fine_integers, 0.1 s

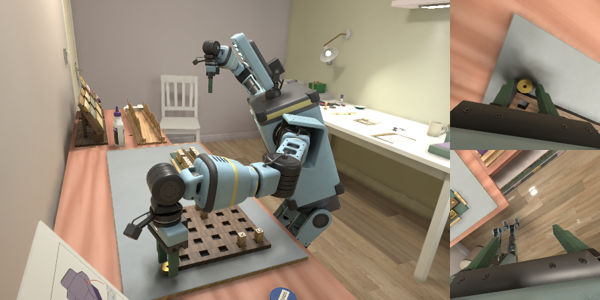R 365 -350 1257, 0 0 -100, 0 -100 0, 110. L 446 703 1015, 0 0 -100, 55 -83 0, 46. Base. Camera 355 1267 1509, -5 -94 -35, -100 3 4
36513,-34989,125737,-31412,0,3,11000,44604,70328,101527,30057,9099,-9,4561,0,0,0

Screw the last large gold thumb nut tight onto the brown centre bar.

36511,-34993,125737,-31411,-2,5,11000,44607,70315,101341,30057,9073,1,4561,-7,-22,1
